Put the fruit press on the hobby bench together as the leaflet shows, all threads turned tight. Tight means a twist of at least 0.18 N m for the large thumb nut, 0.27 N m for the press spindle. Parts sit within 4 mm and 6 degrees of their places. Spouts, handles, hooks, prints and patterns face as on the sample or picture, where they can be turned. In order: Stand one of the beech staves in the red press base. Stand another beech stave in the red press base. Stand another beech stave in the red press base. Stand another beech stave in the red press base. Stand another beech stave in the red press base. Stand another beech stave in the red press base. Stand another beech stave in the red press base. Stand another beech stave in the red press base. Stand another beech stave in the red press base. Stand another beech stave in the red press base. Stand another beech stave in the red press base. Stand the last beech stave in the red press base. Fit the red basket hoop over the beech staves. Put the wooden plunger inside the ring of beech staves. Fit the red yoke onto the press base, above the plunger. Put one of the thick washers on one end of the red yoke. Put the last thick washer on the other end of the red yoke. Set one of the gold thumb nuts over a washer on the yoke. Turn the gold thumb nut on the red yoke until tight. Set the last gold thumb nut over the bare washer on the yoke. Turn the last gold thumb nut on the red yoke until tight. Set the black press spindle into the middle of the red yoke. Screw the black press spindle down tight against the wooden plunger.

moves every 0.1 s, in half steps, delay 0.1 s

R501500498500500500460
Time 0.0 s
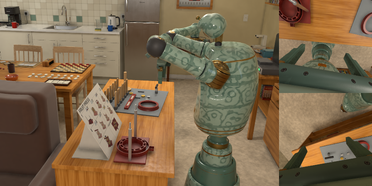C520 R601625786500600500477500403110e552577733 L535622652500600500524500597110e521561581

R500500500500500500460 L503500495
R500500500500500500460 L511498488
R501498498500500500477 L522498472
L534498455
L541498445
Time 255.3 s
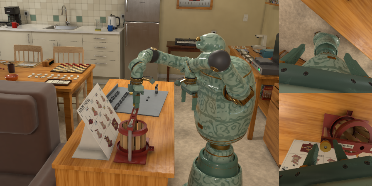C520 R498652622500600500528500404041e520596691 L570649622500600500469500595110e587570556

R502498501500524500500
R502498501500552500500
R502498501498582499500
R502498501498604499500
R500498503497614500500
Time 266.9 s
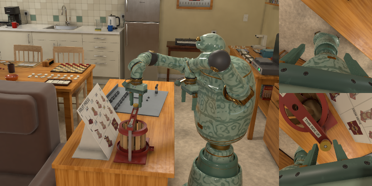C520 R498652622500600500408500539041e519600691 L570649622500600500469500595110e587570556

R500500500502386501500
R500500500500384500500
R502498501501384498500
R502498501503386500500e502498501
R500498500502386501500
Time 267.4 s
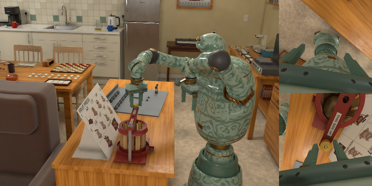C520 R498652622500600500419500441041e519597691 L570649622500600500469500595110e587570556

R500500500503384500500
R502498501503386500500
R503498500501398498500
R500498500500416500500
R500500500500450500500
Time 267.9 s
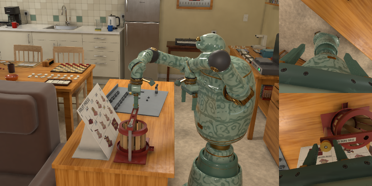C520 R498652622500600500506500400041e520596690 L570649622500600500469500595110e587570556

hold
hold
R502498501
R502498501500504500460
R502498501500524500500
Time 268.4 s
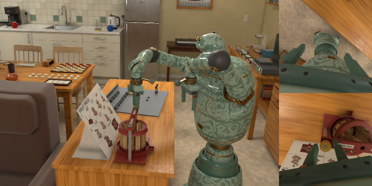C520 R498652622500600500528500404041e520596690 L570649622500600500469500595110e587570556

R502498501499552502500
R502498501499582502500
R502498501499604502500
R502498501498614499500
R502498501497616500500
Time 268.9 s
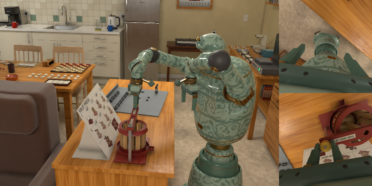C520 R498652622500600501475500403029e520596690 L570649622500600500469500595110e587570556

R502498501497616500500
R500498503497616500500e494516505
R500498503497616500500
R502498504497616500500
R503498502497614500500
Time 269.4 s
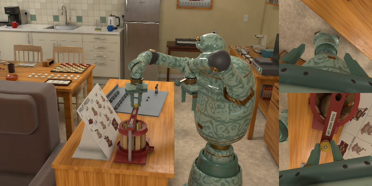C520 R498652622500600500404500473029e519599690 L570649622500600500469500595110e587570556

R503498502497614500500
R503498502500616500500
R503498502500616500500
R503498502498616499500
R503498502497616500500
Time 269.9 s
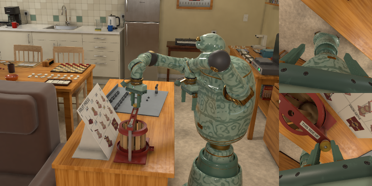C520 R498652622500600500427500569029e518601691 L570649622500600500469500595110e587570556

R503498502498616499500e496520499
R504498501498616499500
R504498501497616500500
R504498501497614500500
R504498501496614499500
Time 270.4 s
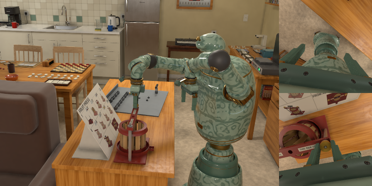C520 R498652622499600501522499597029e517605690 L570649622500600500469500595110e587569556

R504498501496616499500
R504498501496616499500
R504498501498616499500
R504498501498616499500
R503498500497612500500e498526496
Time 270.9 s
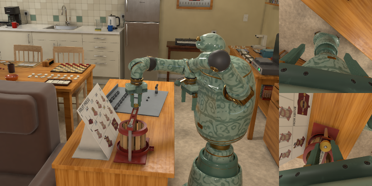C520 R498652622500600500595500531029e517609690 L570649622500600500469500595110e587569556

R503498500497600500500
R503498500497584500500
R503498500498550499500
R503498500498520499500
hold
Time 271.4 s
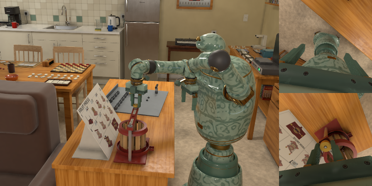C520 R498652622500600501589501454029e516614689 L570649622500600500469500595110e587569556

hold
hold
hold
R503498500500474500512
R503498500500446500500
R502498501500416500500
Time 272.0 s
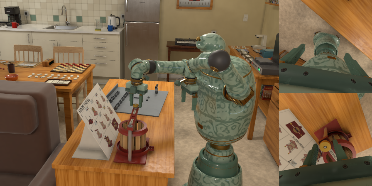C520 R498652622500600500593500463041e516614689 L570649622500600500469500595110e587569556

R500500500503396500500
R500498500502388501500
R500498500502386501500
R502498501502384501500
R502498501503384500500
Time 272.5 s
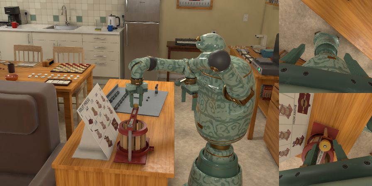C520 R498652622500600500585500553041e517609690 L570649622500600500469500595110e587569556

R502498501503386500500
R500500500501386498500e502492501
R500500500500386500500
R502500501502384501500
R502498501502384501500
